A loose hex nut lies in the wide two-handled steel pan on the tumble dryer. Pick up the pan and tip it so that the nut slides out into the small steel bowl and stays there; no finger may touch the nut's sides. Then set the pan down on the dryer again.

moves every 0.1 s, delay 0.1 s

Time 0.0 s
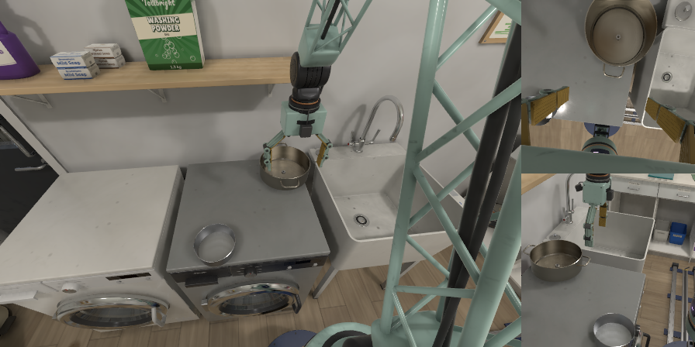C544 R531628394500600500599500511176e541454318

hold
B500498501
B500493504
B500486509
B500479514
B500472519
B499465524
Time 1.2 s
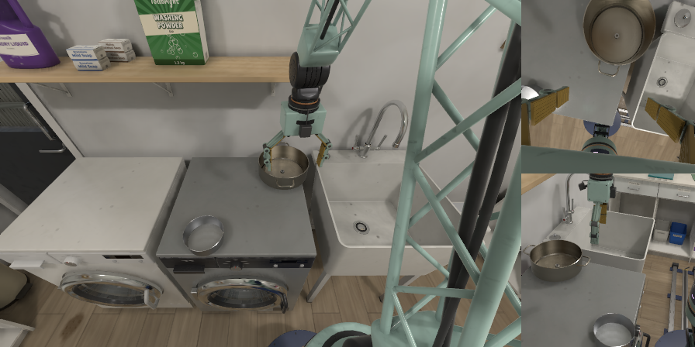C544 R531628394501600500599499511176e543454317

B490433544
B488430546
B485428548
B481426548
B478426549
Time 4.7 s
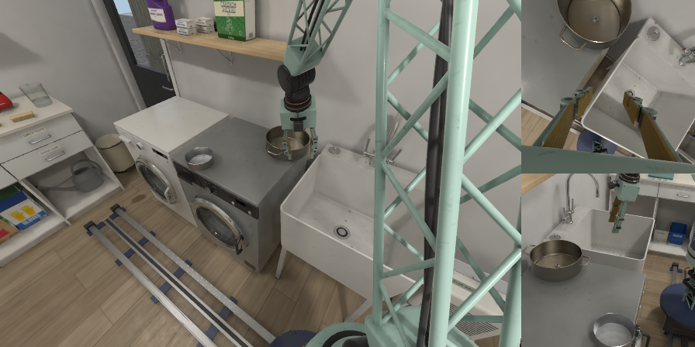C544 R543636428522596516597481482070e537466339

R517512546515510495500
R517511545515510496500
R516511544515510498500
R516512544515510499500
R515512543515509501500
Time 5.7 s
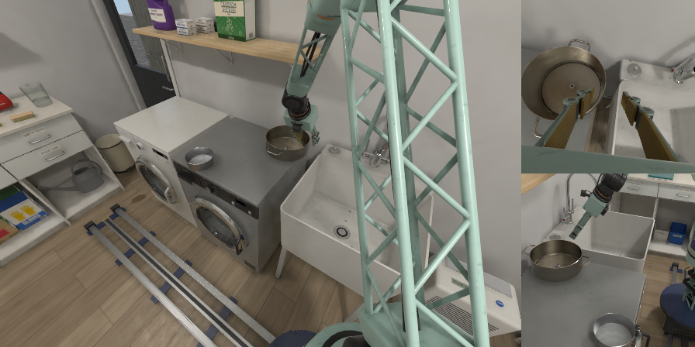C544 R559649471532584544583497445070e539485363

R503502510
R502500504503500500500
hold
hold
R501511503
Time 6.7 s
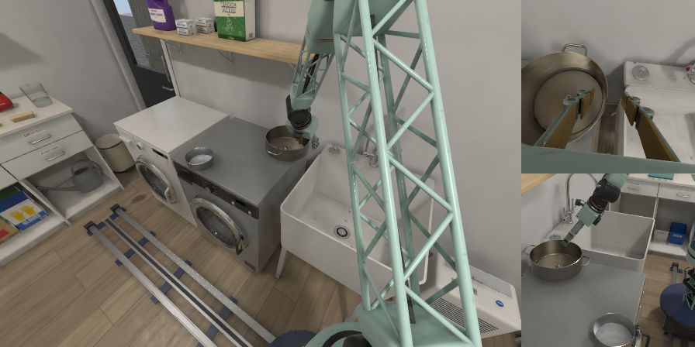C544 R562662477532582547582502442070e540494372

R503523505
R502516504
R500508502
hold
hold
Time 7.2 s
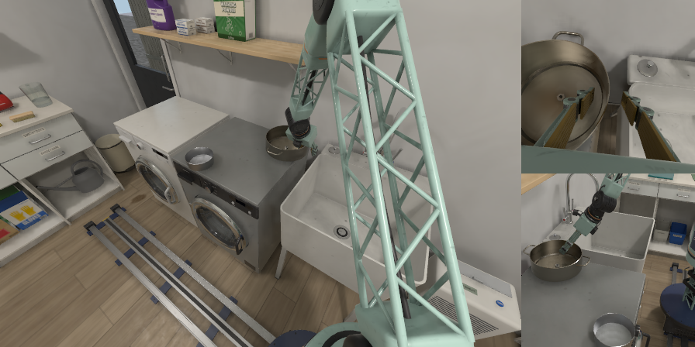C544 R563673480532582548582502442070e541503379

R500500500500500500460
R500500500500500500460
R500500500500500500460
R500500500500500500460
R500500500500500500460
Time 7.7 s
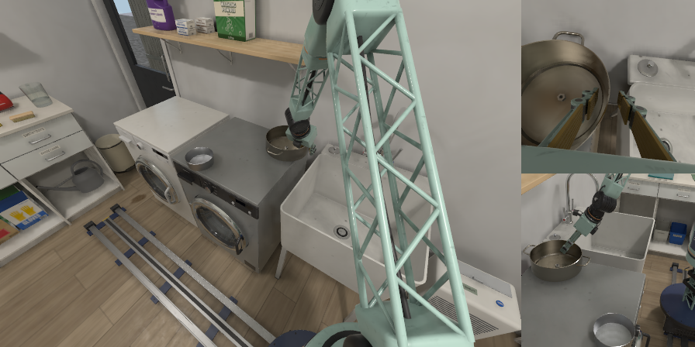C544 R563673480532582548582502442036e541503379

R500500500500500500471
hold
hold
R500499501
R500492501
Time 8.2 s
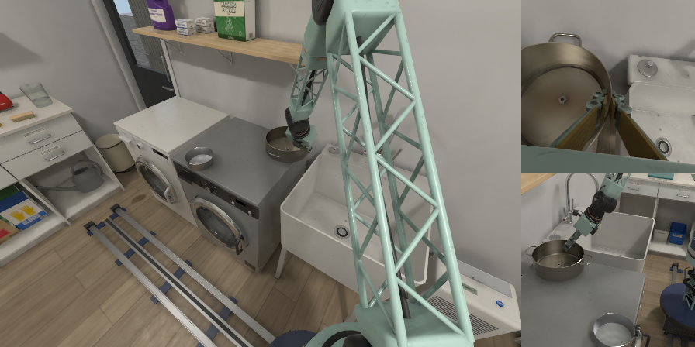C544 R563673480532582547582501442005e540503379

R500484501
R499469500
R499459500
R500460500
R500470501
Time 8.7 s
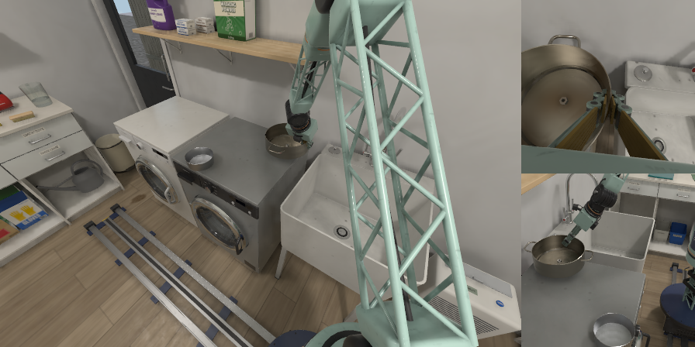C544 R563660480533582547582500443005e541494371

R500485501
R500493500
R500498501
hold
R499498500501500503500
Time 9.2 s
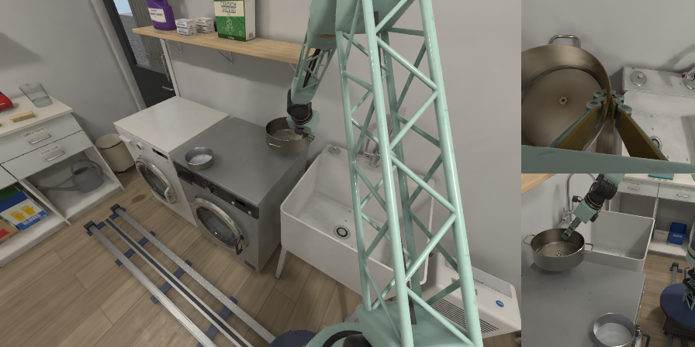C544 R563655480533582547582500442005e541492369

R500498500502500503500
R497497500502498503500
R491496500501496502500
R482489500500493500500
R472480501498489497500
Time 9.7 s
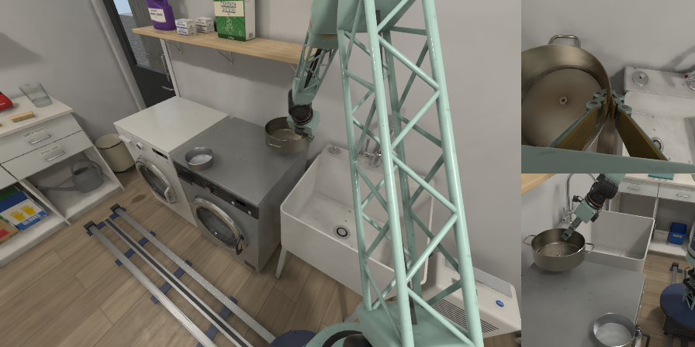C544 R561655480530582548584501446005e540490368

R465473502497487495500
R462469503496486493500
R462469504497486491500
R460469504497486490500
R459471505498487489500
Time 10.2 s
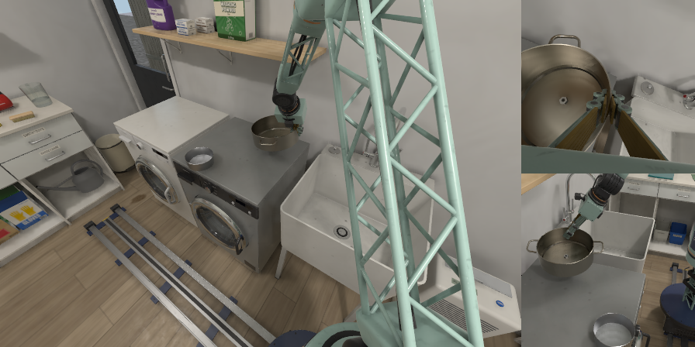C544 R543641481531581550593483468005e529484361

R458474505498488489500
R456473505499488488500
R454472505499488488500
R453473505499488488500
R452475504500489488500
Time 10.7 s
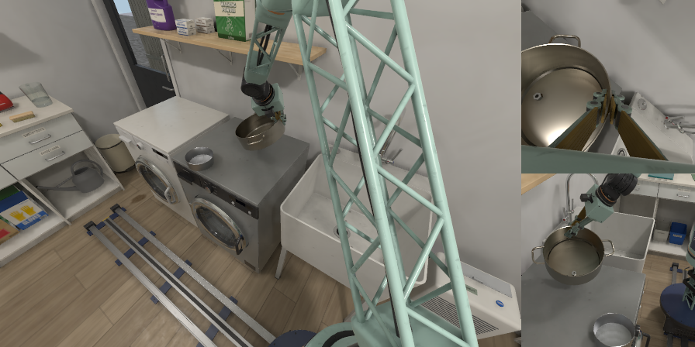C544 R523629483539576553592462488005e516484357

R451476503501489487500
R450477502501489487500
R449477500501490486500
R449478499502491486500
R448480498503491486500
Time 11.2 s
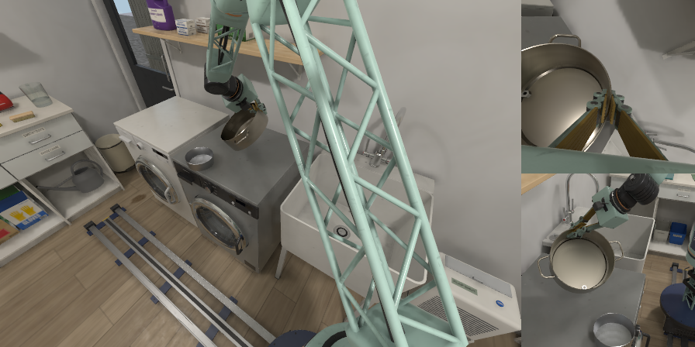C544 R495616484548563561577437505005e495487352

R449481496503491486500
R449482495503492485500
R449484493503493484500
R450486492504494484500
R452489491504494484500
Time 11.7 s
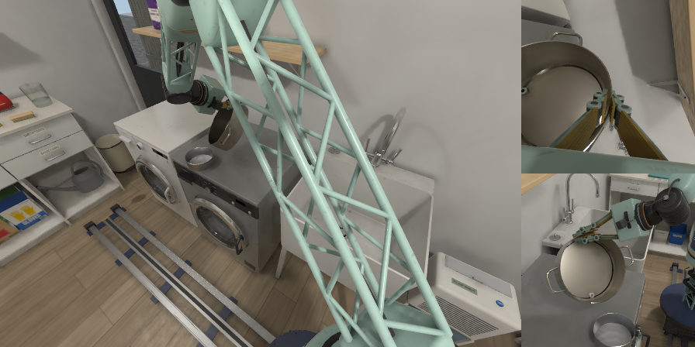C544 R472608482554548569557419511004e480493349

R461491492504495487500
R474494494503497491500
R487496497502498495500
R494498499
hold
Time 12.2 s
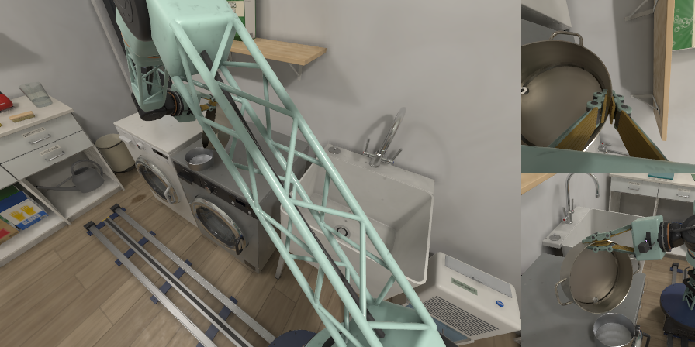C544 R455604479558531575537408509004e465502347

hold
hold
R493498497501500497500
R483497495502500493500
R472497492503499488500
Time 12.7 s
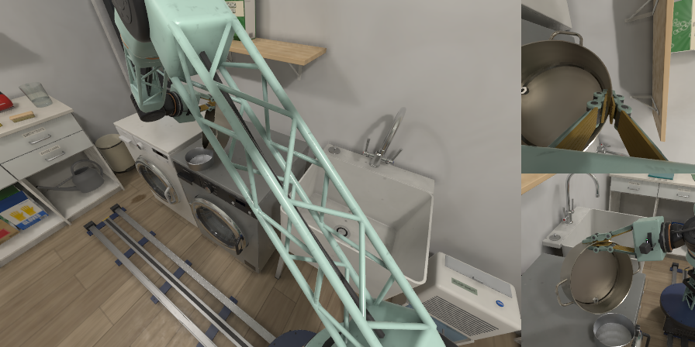C544 R454604478558530576536407509004e464503347

R466498491504499485500
R464499490506499483500
R464501490506500482500
R465503490506500482500
R464504490506499482500
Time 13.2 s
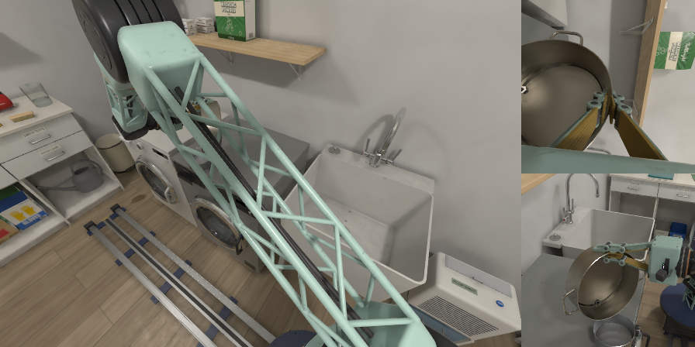C544 R438603474563510577511401503004e449519347

R464504489506499483500
R465505489506499482500
R465506490506499482500
R465507491506499482500
R465508490506499482500
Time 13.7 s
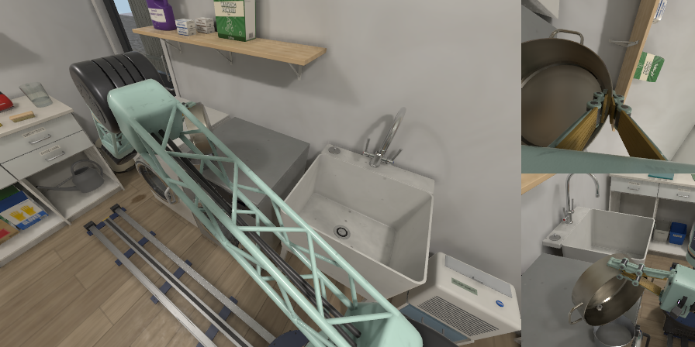C544 R418606468562481576478403494004e432547347

R466509490506498482500
R466511490506498481500
R467513491505498482500
R471514492505499483500
R476512493505498485500
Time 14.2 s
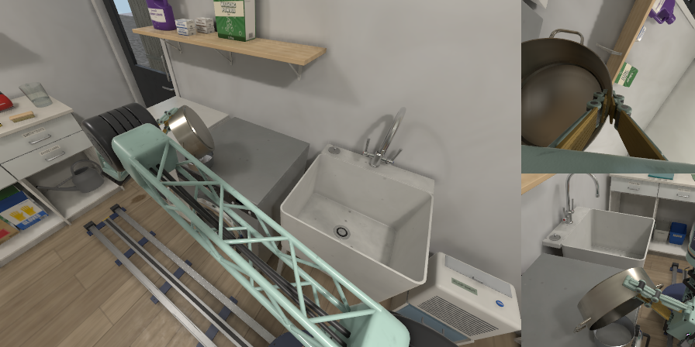C544 R402611463554460574453413487004e425566347

R484509496504498488500
R490505498502498492500
hold
R499499500500500498500
hold
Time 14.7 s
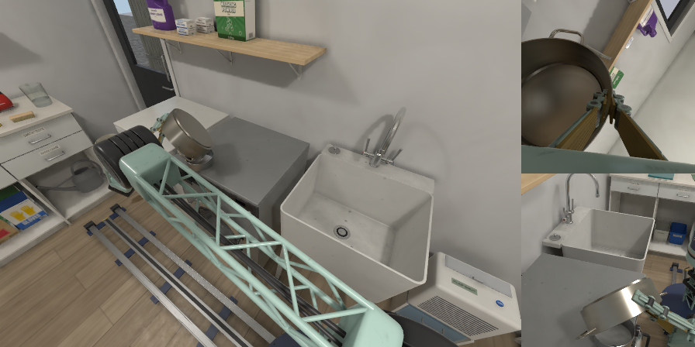C544 R394616461546448572441422482004e423578348

hold
R506495502500500501500
R513491504499500505500
R524485507497500510500
R531483509495500515500
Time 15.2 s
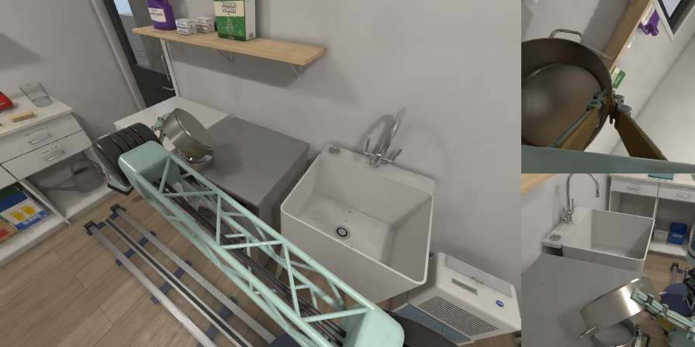C544 R397614462549452573445418483004e424571348

R537482510494501518500
R538484510494502518500
R539486511494502518500
R539488511494502518500
R540490511494502519500
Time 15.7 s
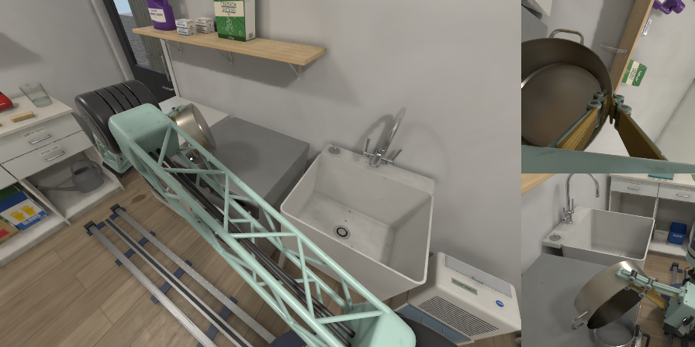C544 R413608467558474577471405490004e431549347

R540492511494501519500
R540493511494501518500
R540493511493501518500
R539494511493501518500
R539495511494501519500
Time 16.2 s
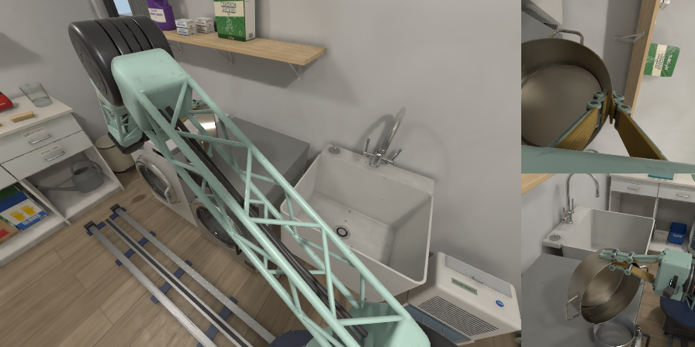C544 R436604473562505578507400501004e449519347

R539498511494501519500
R540501511493502519500
R543503511494503519500
R546505511494504519500
R548509511495504519500
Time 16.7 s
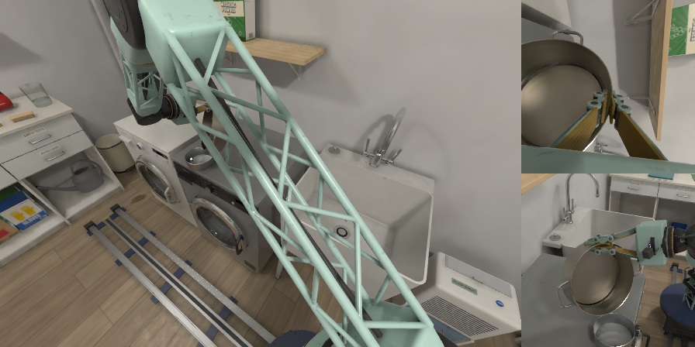C544 R457605479558533575540409509004e469500347

R550510510495505519500
R551513508496506519500
R553515507496508519500
R553517505496508518500
R553518504496509518500
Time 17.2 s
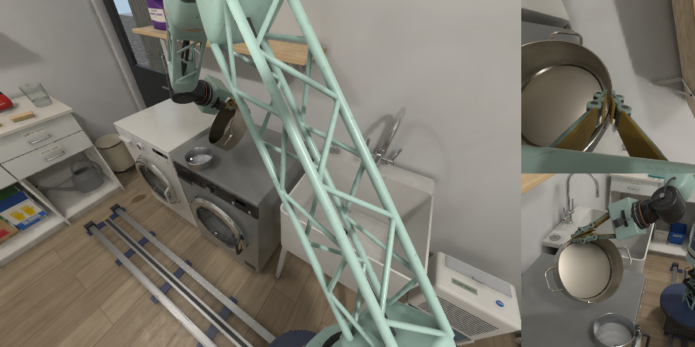C544 R480611484551553567566425509004e486491350

R552519502498510518500
R551521502499510518500
R551523500499511517500
R551523498499511517500
R549524497500512517500
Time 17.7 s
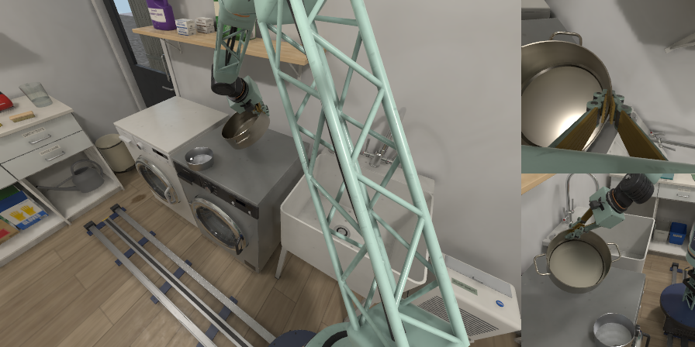C544 R509624485542571557587451497004e509485356

R547524497501512517500
R544525496501513517500
R543525496502513516500
R542526496503514515500
R540527496504514515500
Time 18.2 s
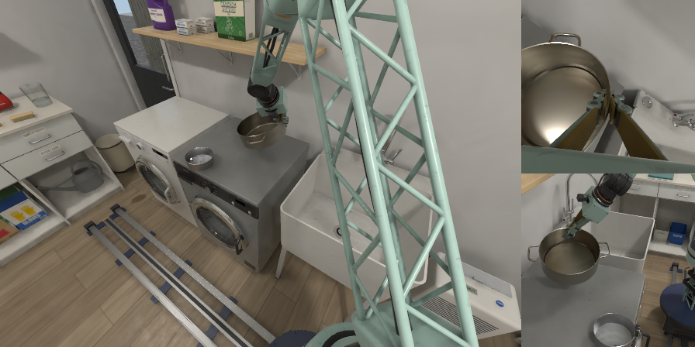C544 R531636484534579551594474478004e522485360

R538528497504514514500
R536528498505514513500
R534529499505516512500
R532530499504516510500
R524535500503511506500
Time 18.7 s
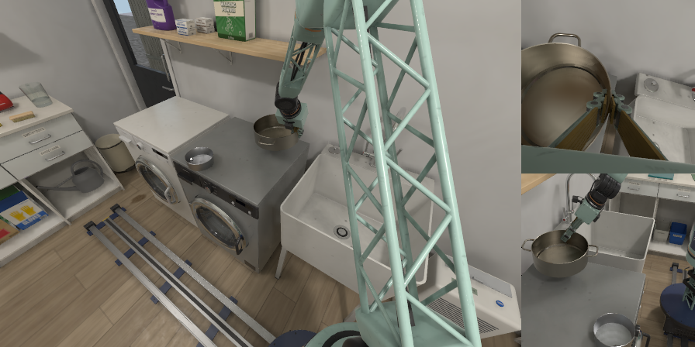C544 R552653483530582549586499449004e536492369

R516541500502506503500
R507538500
R502528500
R499516500
R498509500
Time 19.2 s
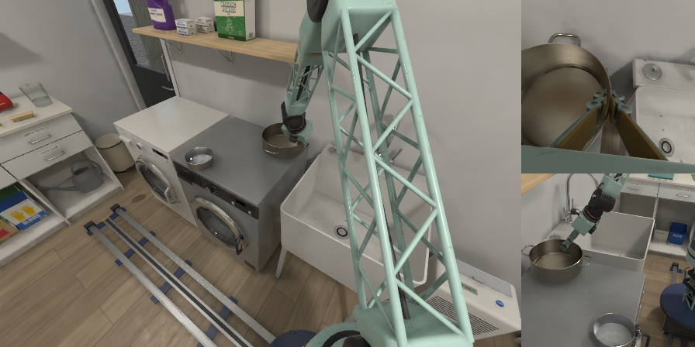C544 R558670483532582548582502442004e538502378

R499504499
hold
R500500501
hold
R500499500501500501500
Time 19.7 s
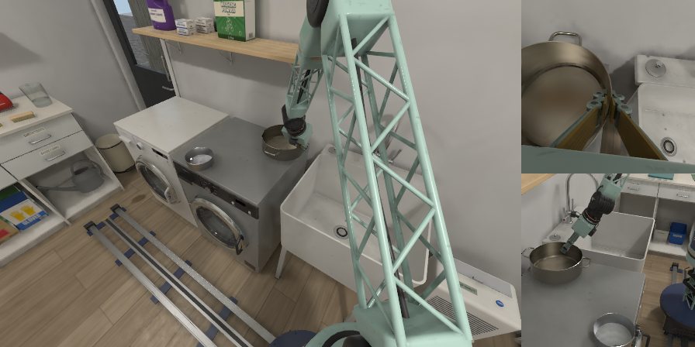C544 R558673483531583547582502443004e538504379

hold
hold
hold
R500500501501500500540
R500500501501500500540
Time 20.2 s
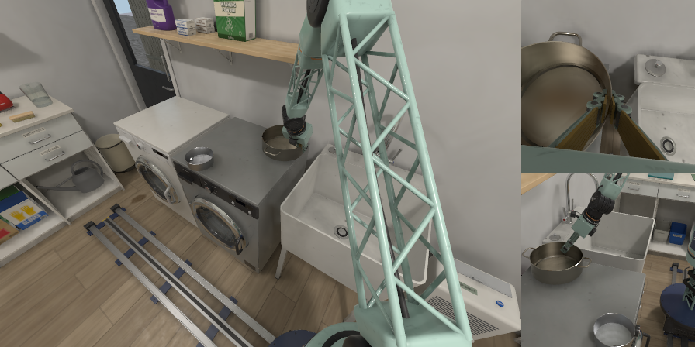C544 R558673483531583547582502443004e538504379

R500500501501500500540
R500499500501500500531
hold
hold
R500500501500500500520
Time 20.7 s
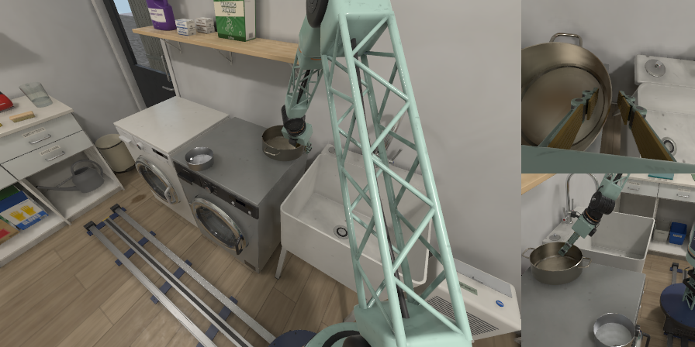C544 R558673483531583547582502443050e538504379

R499495500
R498487498501500499500
R495473494
R494461492
R493454490
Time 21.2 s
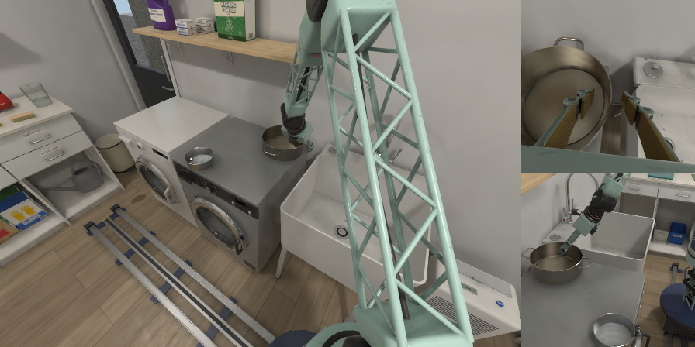C544 R557668482531582548582502443070e537500376

R494453490
R495454493
R498455496
R499465499
R500476500
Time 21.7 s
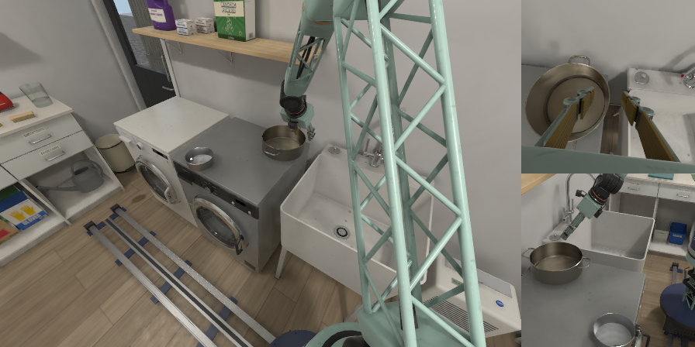C544 R554642478531582549582503443070e537482360

R500489501
R500496500
hold
hold
hold
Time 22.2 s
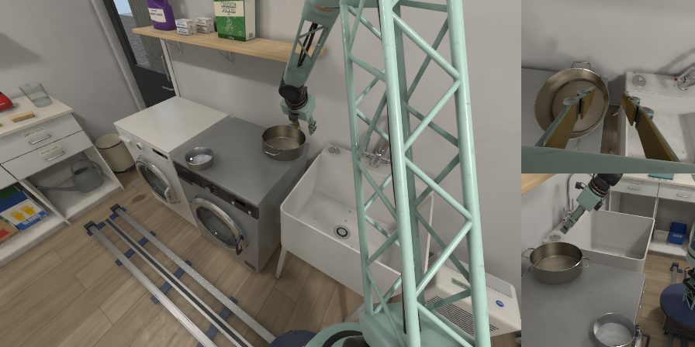C544 R554637478532582548582502443070e537481358

hold
hold
hold
hold
hold
